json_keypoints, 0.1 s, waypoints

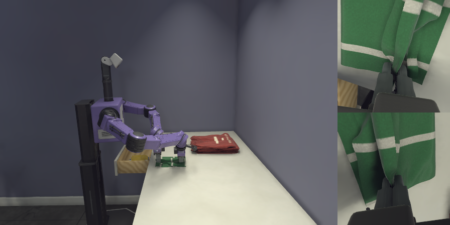R 513 -179 834, 7 46 -88, 13 87 47, 5. L 364 -151 834, 4 24 -97, -14 -96 -24, 9. Base. Camera 283 -1547 1456, 11 97 -21, 99 -12 -3
{"right": {"points": [505.4, -234.3, 939.8, 511.9, -189.4, 828.0, 515.0, -167.9, 839.5]}, "left": {"points": [359.9, -180.1, 950.3, 362.1, -165.2, 830.4, 366.3, -137.1, 837.5]}, "base": [0.0, 0.0, 0.000]}

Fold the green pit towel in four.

{"right": {"points": [505.2, -235.5, 940.7, 511.6, -189.5, 829.5, 514.3, -170.6, 839.6]}, "left": {"points": [359.6, -182.0, 950.9, 362.1, -165.4, 831.4, 365.8, -140.6, 837.7]}, "base": [0.1, 0.0, -0.001]}
